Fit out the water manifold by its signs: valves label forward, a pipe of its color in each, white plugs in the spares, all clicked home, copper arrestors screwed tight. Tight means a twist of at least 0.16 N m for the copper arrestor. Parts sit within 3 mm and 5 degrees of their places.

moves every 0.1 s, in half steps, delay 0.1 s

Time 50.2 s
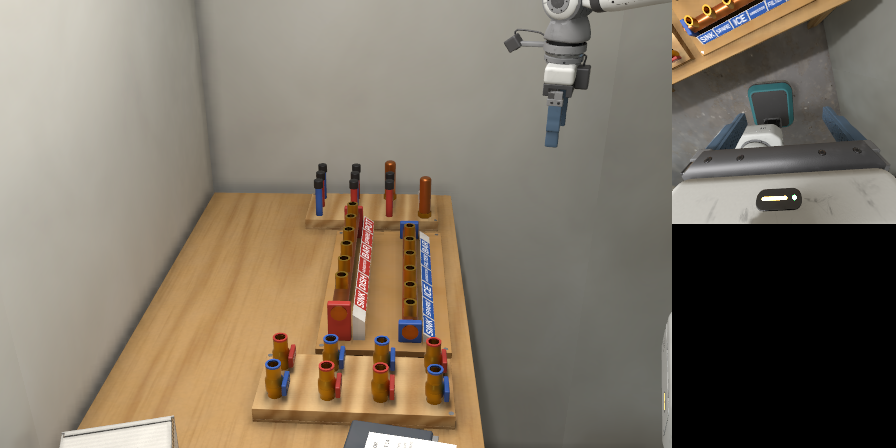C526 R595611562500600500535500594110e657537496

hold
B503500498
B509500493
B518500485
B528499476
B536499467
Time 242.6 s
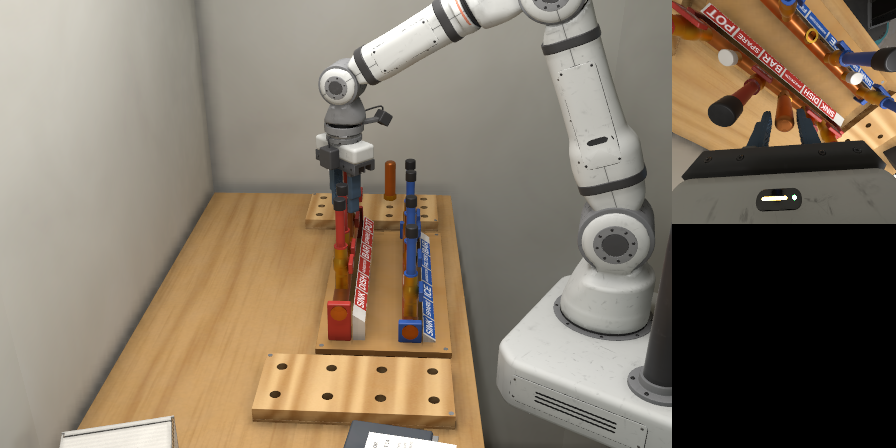C526 R502643562500600500579500438035e580543534

R501500498500388500500
R500498500500388500500
R502500501501386498500
R502500501501386498500
R500500500500388500500
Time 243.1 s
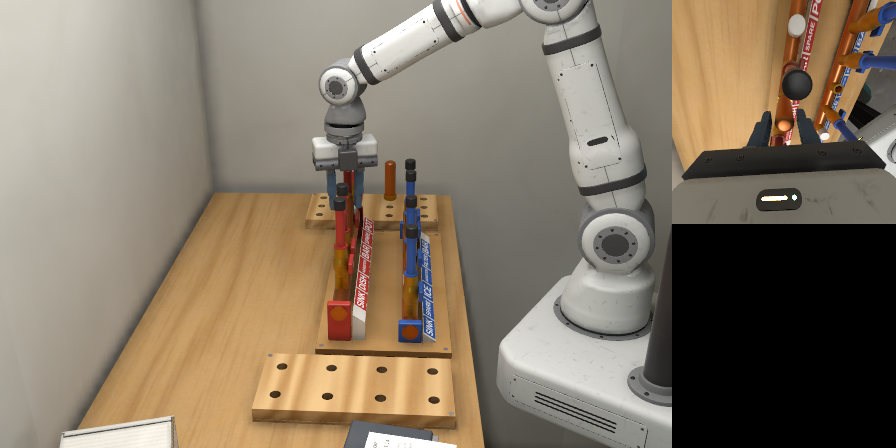C526 R502644562501600500593499537035e580543534

R500500500500388500500
R500500500500386500500
R500500500500386500500
R500498500500388500500
R500498500500388500500
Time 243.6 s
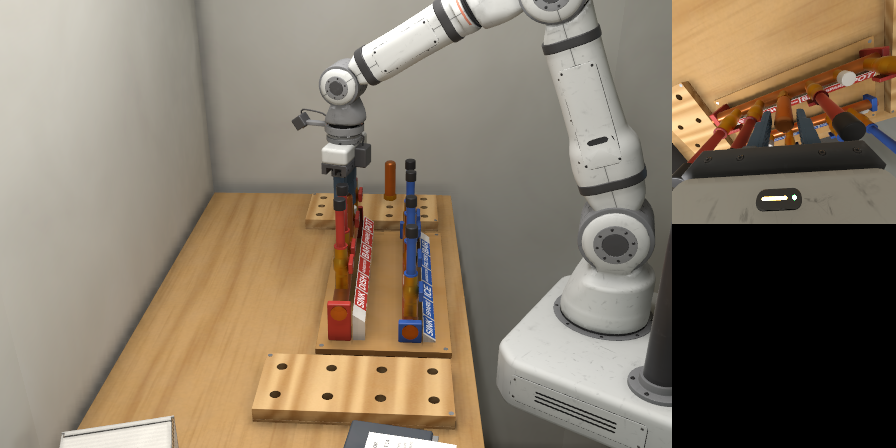C526 R502644562500600500515500599035e580543534

R500500500501386498500
R500500500501386498500
R500500500500388500500
R500500500500388500500
R500500500500386500500
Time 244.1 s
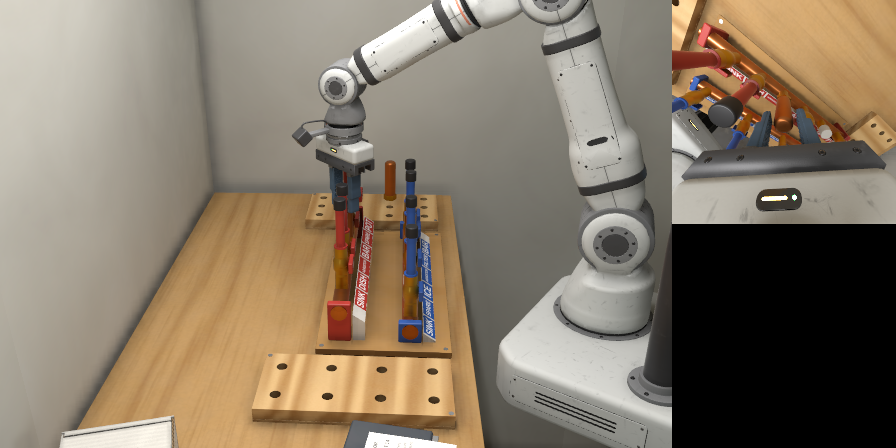C526 R502643562500600500422500563035e580543534

R500500500500386500500
R500500500500388500500
R501500498500388500500
R501500498500386500500
R500498500500386500500
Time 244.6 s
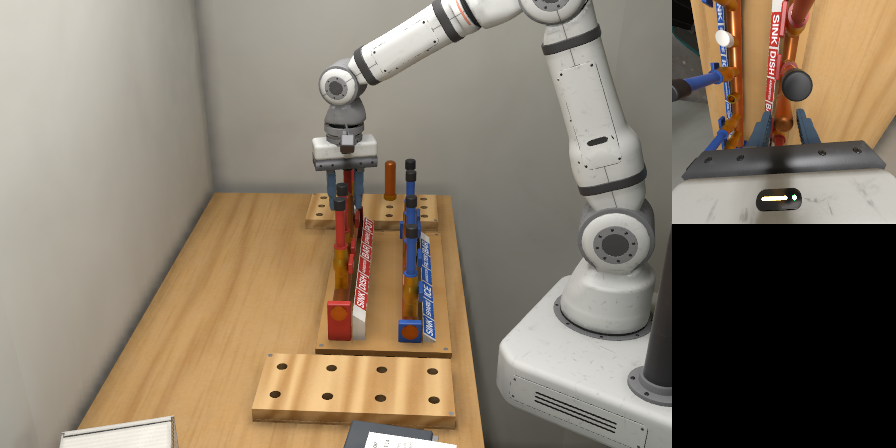C526 R502644562500600499407500464035e580543534

R500498500500394500465
R500500500500434500500
R500502500500476500500
hold
R500502500
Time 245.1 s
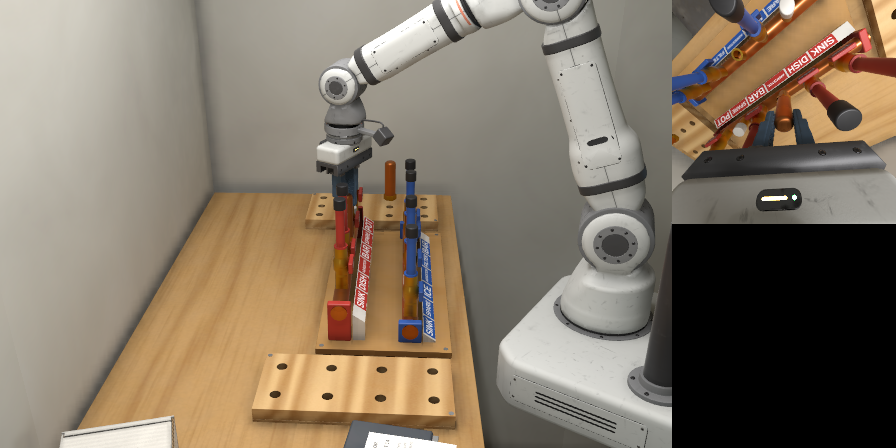C526 R502643562500600499444500417025e580543534

hold
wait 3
R500502500500546500500
R500502500500594500500
R500502500500614500500
R500502500500614500500
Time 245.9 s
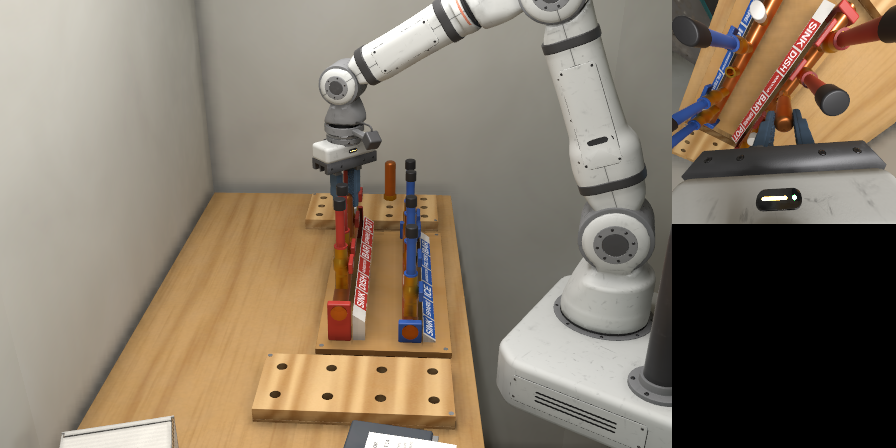C526 R502644562500600500410500457024e580543534

R500502500500614500500
R500502500500616500500
R500502500500616500500
R500502500500614500500
R500502500500614500500
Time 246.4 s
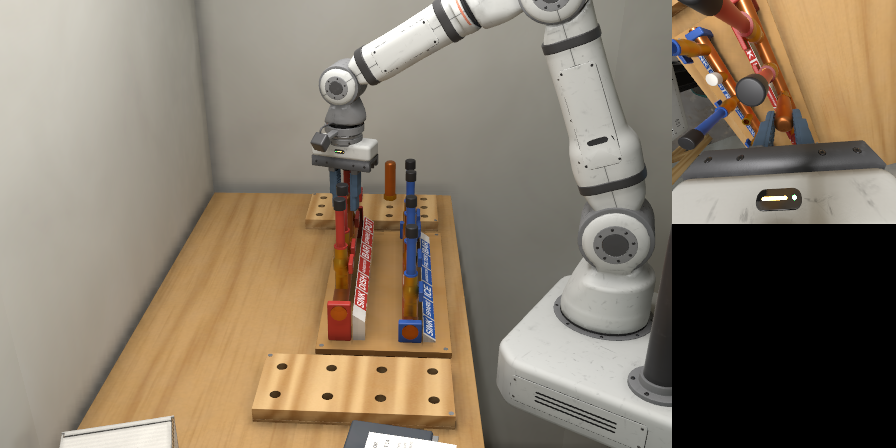C526 R502644562500600500417501556024e580543534

R500502500500614500500
R500502500500614500500
R500502500500614500500
R500502500500616500500
R500502500500616500500
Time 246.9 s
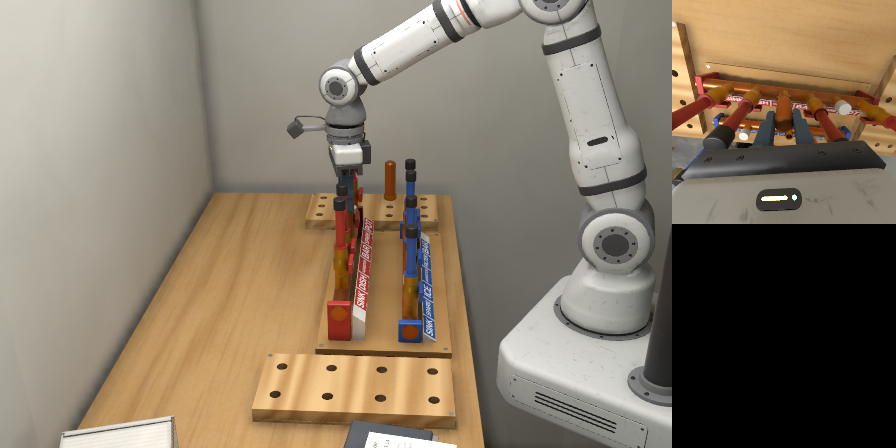C526 R502644562500600500507500600024e580543534

R500502500500614500500
R500502500500614500500
R499502502500614500500
R499502502500614500500
R500502500502614501500
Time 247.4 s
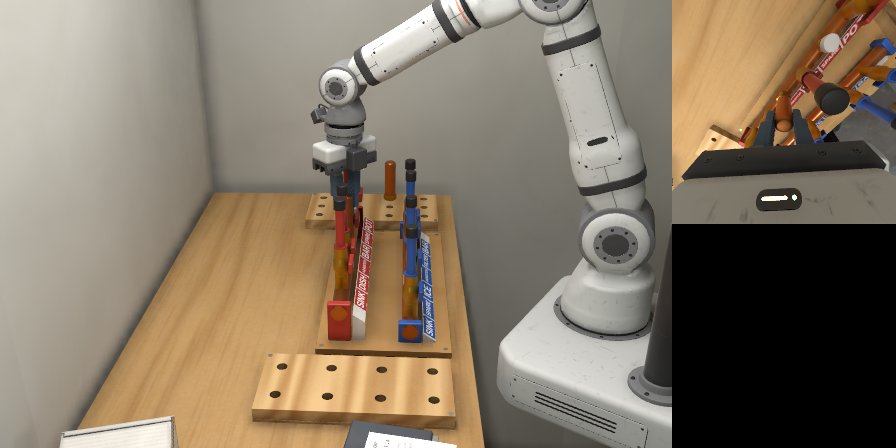C526 R502644562501600499590500544024e579543534

R500502500502614501500
R499502502500612500500
R499502502500612500500
R500502500502614501500
R500502500500614500500
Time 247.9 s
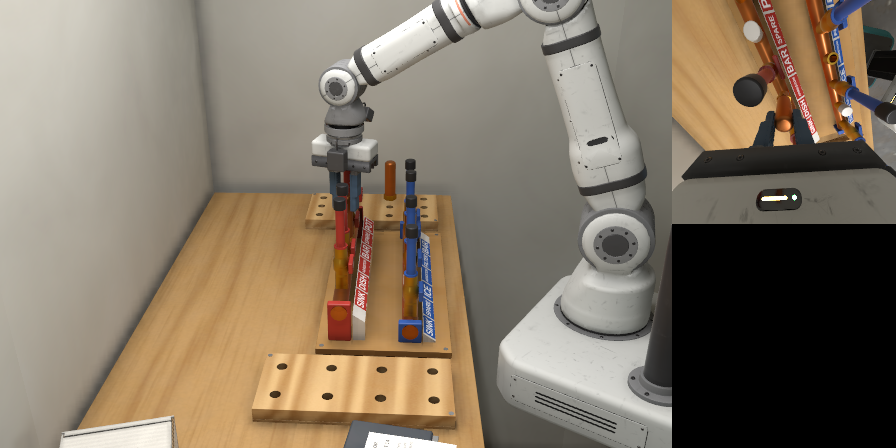C526 R502644562500600500583499444024e580543534

R500502500500614500500
R500502500502614501500
R500502500500612500500
R500502500500604500511
R500500500500568500500
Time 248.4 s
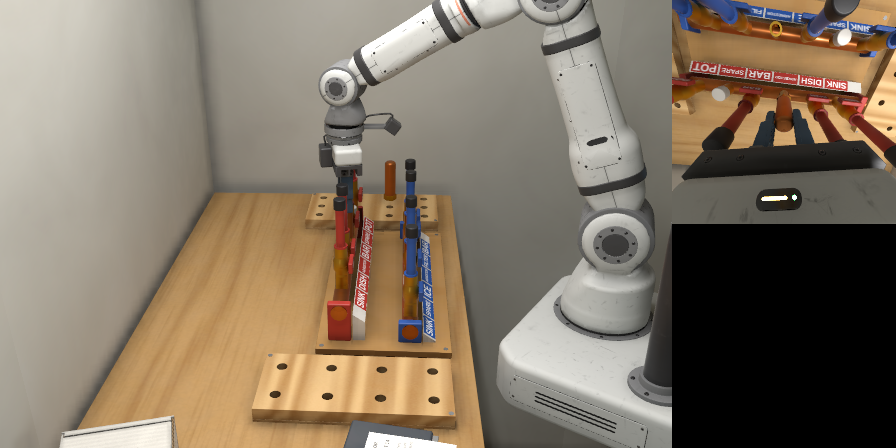C526 R502644562500600499496499400024e579543534

hold
hold
hold
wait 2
R500498500500454500500
R500498500500408500500
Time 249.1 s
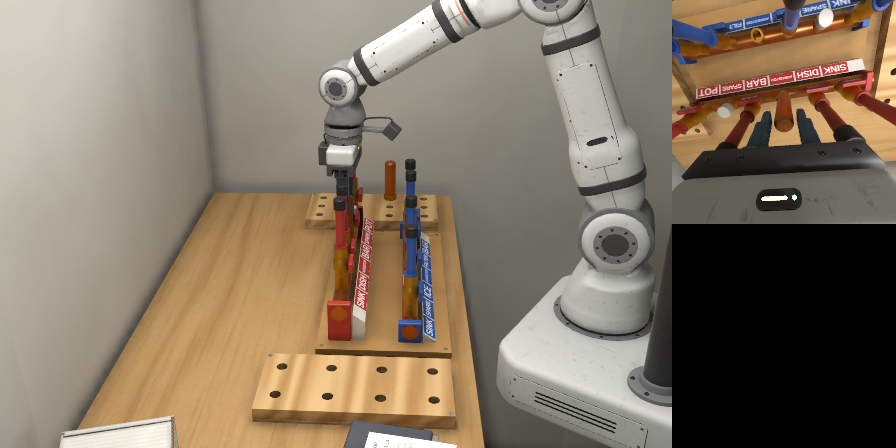C526 R502644562500600499488499401035e579543534

R500500500500388500500
R500500500500388500500
R500500500500388500500
R500500500500386500500
R500500500500386500500
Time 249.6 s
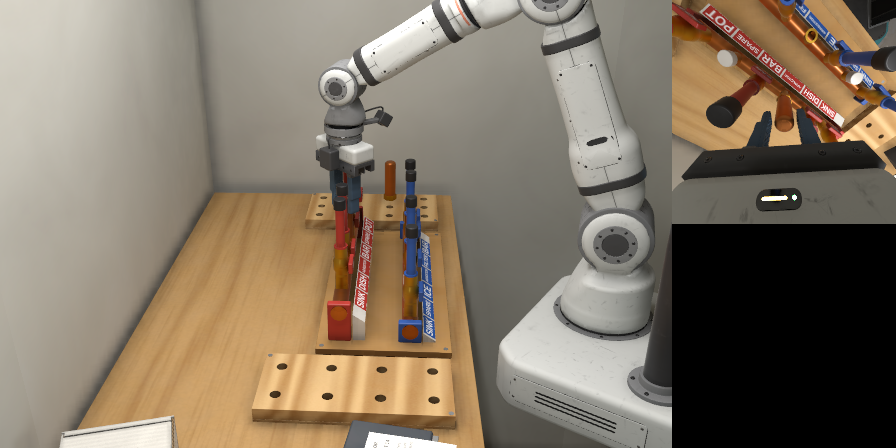C526 R502644562500600500578499438035e579543534

R500500500500388500500
R500500500500388500500
R500498500500386500500
R500498500500386500500
R502500501500388500500
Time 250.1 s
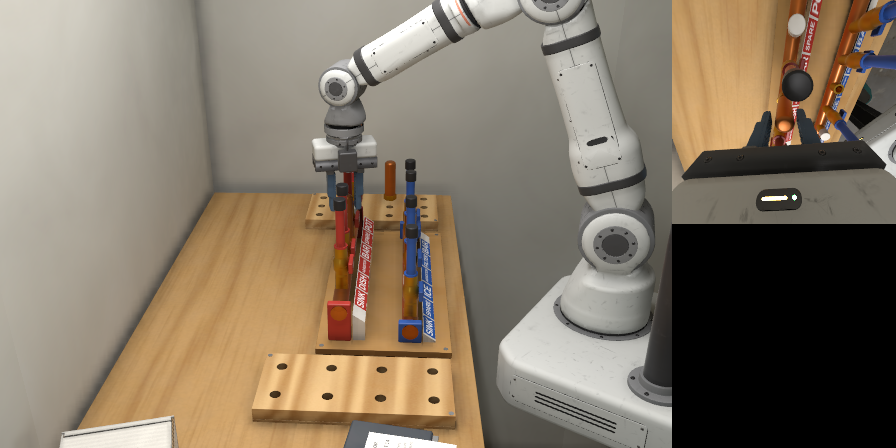C526 R502644562500600500593500537035e580543534

R503500500500388500500
R501500498501386498500
R500500500501386498500
R500500500500388500500
R500500500500388500500
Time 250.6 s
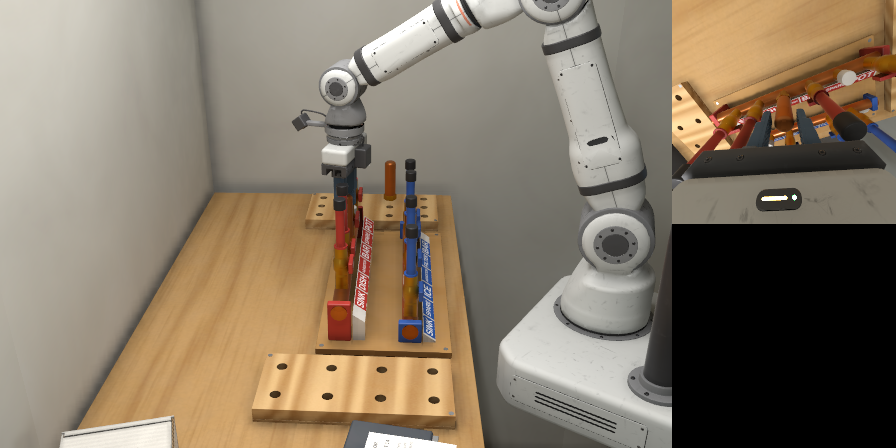C526 R502644562500600500515500599035e580543534

R500498500500386500500
R500500500500386500500
R500500500500388500500
R500500500501388498500
R500500500501388498500
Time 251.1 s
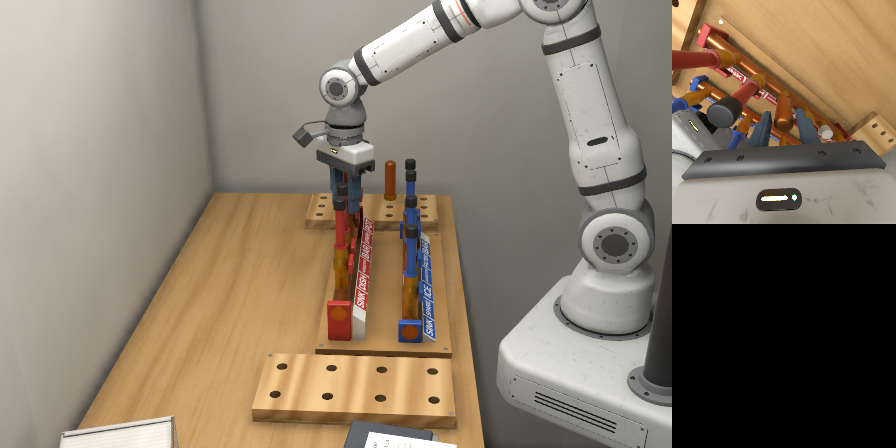C526 R502644562500600500423500563035e580543534

R500500500500386500500
R500500500500386500500
R500498500500388500500
R500500500500388500500
R500500500500386500500
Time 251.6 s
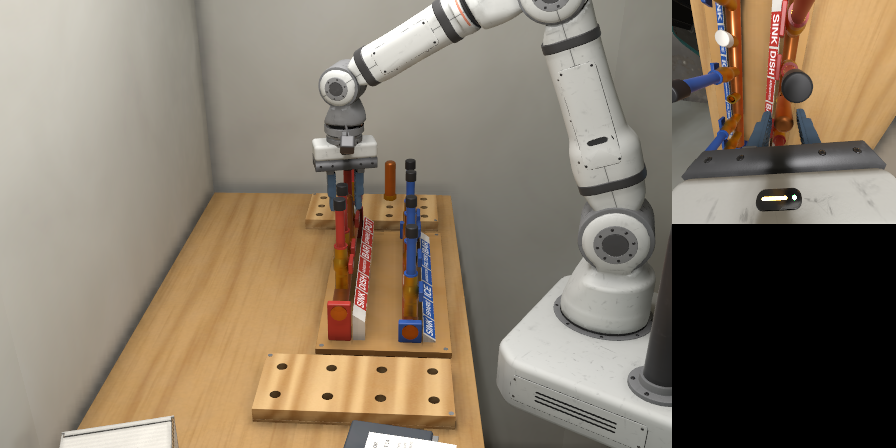C526 R502644562500600500406500465035e580543534

R500500500500394500465
R500500500500434500500
R500502500500476500500
hold
hold
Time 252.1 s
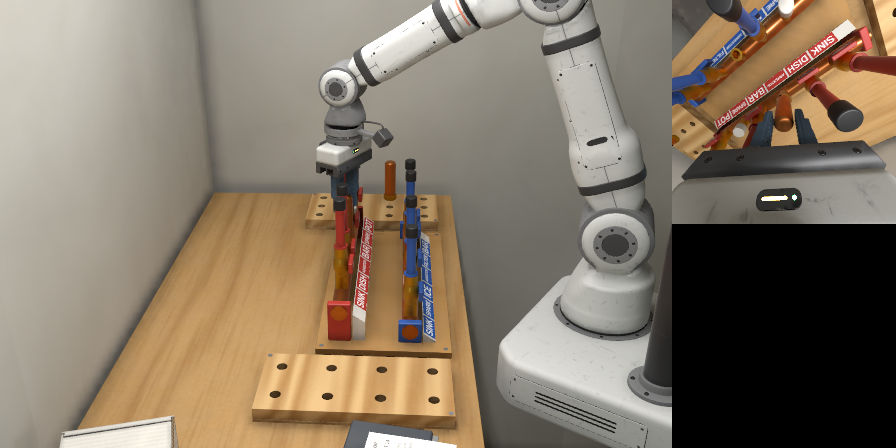C526 R502644562500600500444500417025e579543534

R501500498500500500500
hold
hold
R501500498500546500500
R500500500500592500500
R500500500500612500500
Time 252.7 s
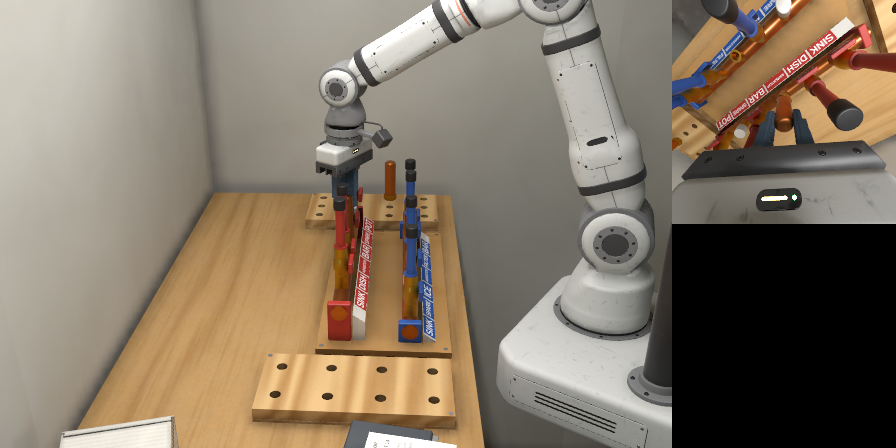C526 R502644562500600500427500432024e579543534

R501500498500614500500
R501500498500614500500
R500500500500614500500
R498500499500612500500
R498500499500612500500
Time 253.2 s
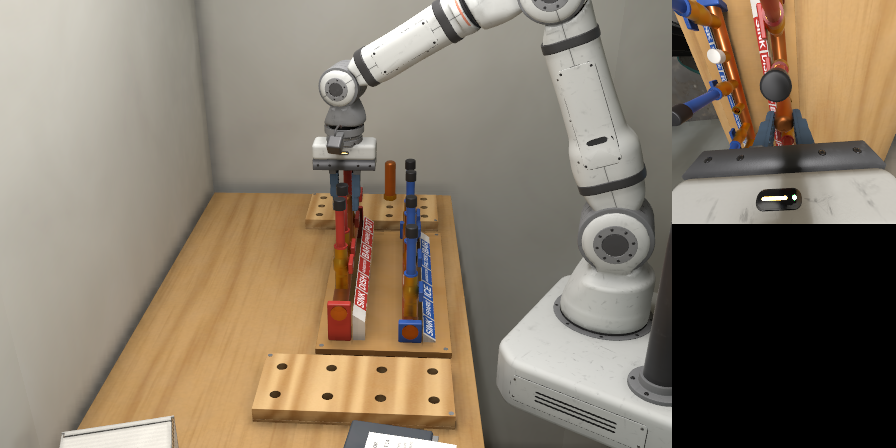C526 R502644562501600500404501529024e579543535

R498500499500612500500
R498500499502614501500
R498500499502614501500
R498500499502614501500
R497500500502612501500
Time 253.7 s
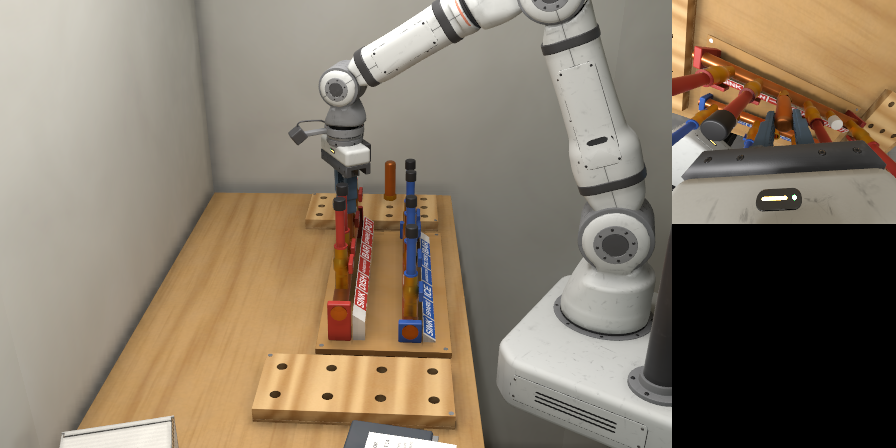C526 R502644562501600500477501597024e579543534

R497500500502612501500
R497500500502614501500
R499500502502614501500
R499500502502612501500
R499500502502612501500
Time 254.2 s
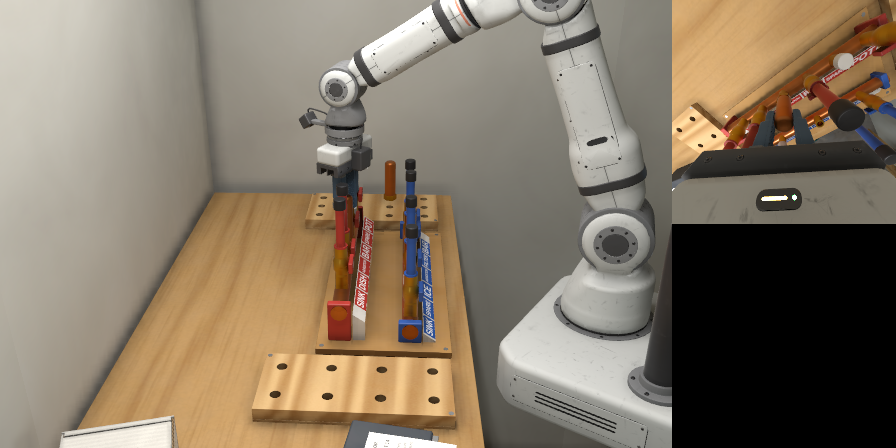C526 R502644562501600499572500569024e579543535

R499500502502614501500
R499500502502614501500
R499500502502612501500
R499500502502612501500
R500500503500614500500
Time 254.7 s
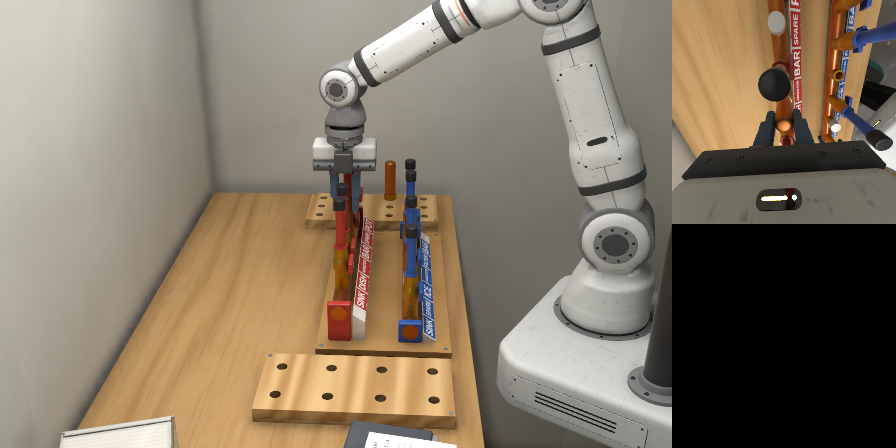C526 R502644562500600499596500473024e579543535

R500500503500614500500
R502500501501612498500
R502500501501612498500
R502500501500614500500
R502500501500606500511
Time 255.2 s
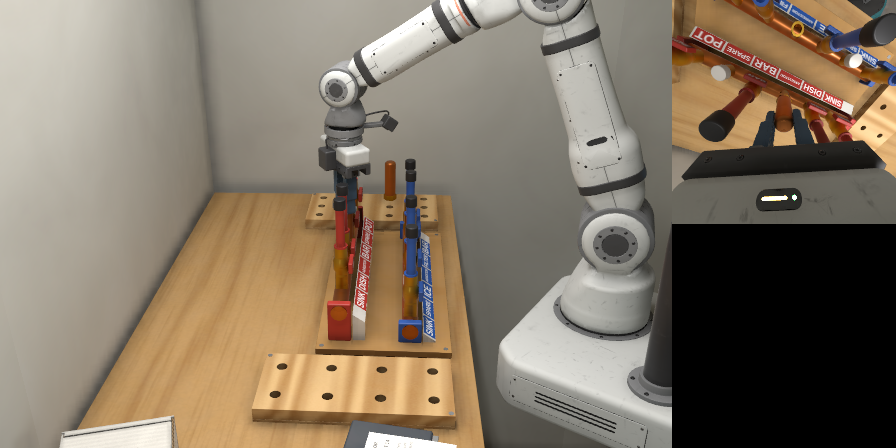C526 R502644562500600499525499403024e579543535

R502498501500566500500
R500498500500524500500
R500498500
hold
hold
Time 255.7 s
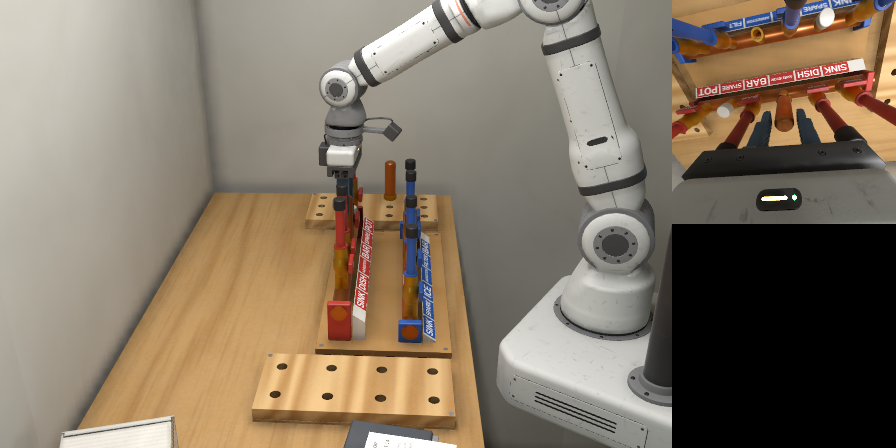C526 R502644562500600500485500401035e579543535

hold
hold
R501500498500456500500
R501500498501410498500
R500498500501390498500
R500498500500388500500
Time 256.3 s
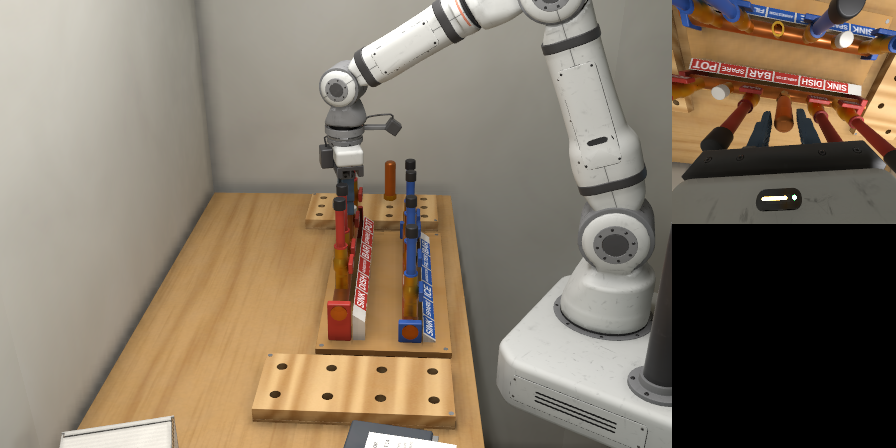C526 R502644562500600500537500407035e579543534

R500500500500388500500
R500500500500388500500
R500500500500388500500
R500500500500390500500
R500500500500390500500
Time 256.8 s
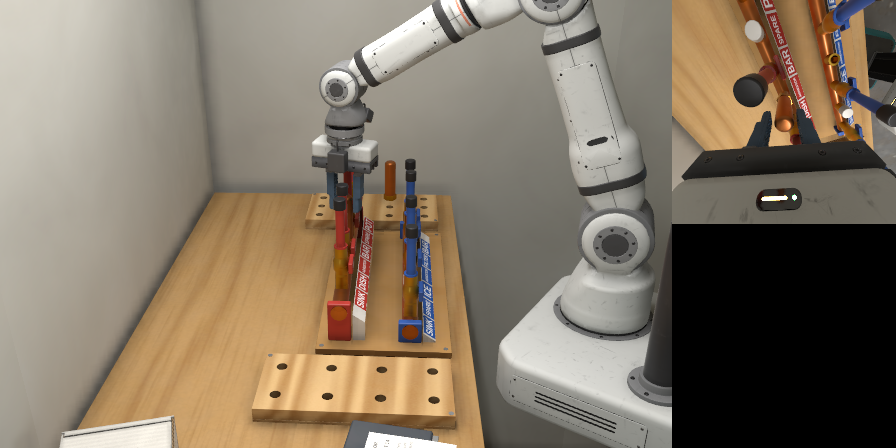C526 R502644562500600500599500484035e580543534

R500500500501388498500
R500500500501388498500
R500498500498390499500
R500498500498390499500
R500500500500388500500
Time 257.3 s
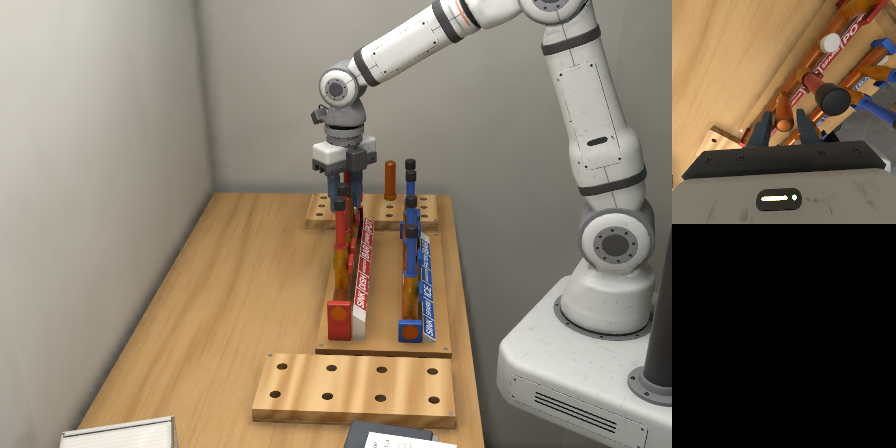C526 R502644562500600499565500576035e579543535

R501500498500388500500
R500500500500388500500
R500500500500388500500
R500500500501390498500
R500500500501390498500
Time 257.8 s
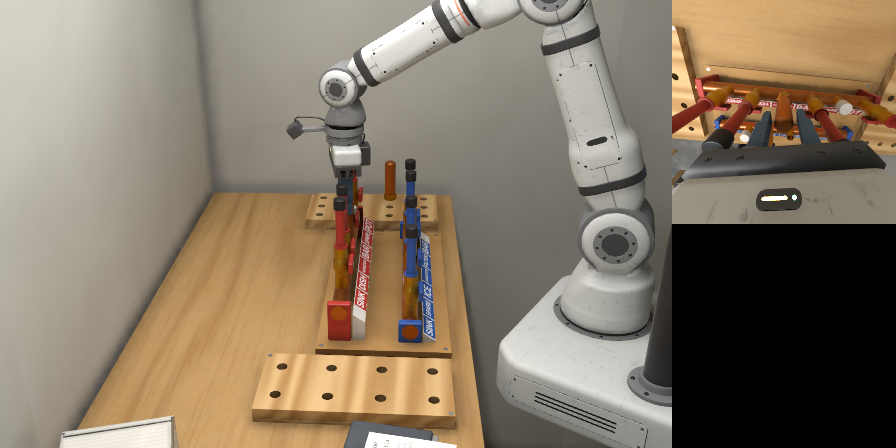C526 R502644562501600500469500595035e579543534

R500500500500388500500
R502500501500388500500
R502498501500390500500
R500498500500390500500
R500500500500388500500
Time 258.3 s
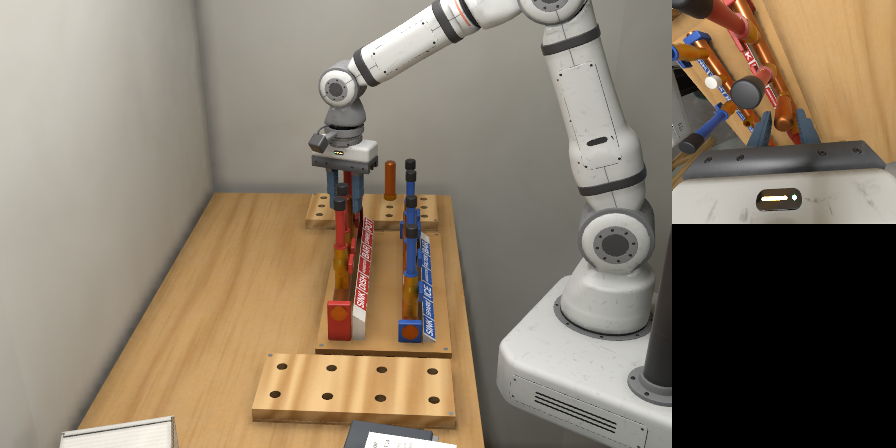C526 R502644562500600500403501523035e579543534

R501500498500388500500
R501500498500388500500
R500500500500388500500
R500500500500396500465
R500500500500436500500
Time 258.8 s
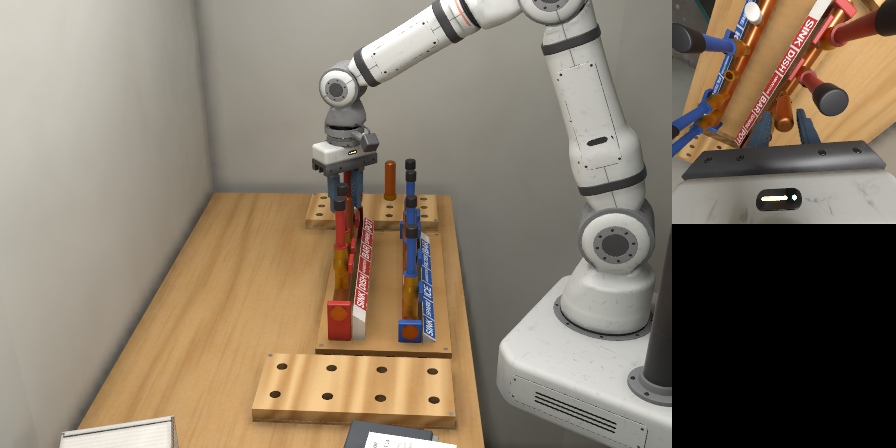C526 R502644562500600500429500429035e579543534

R500502500500476500500
hold
hold
hold
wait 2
R500502500500546500500
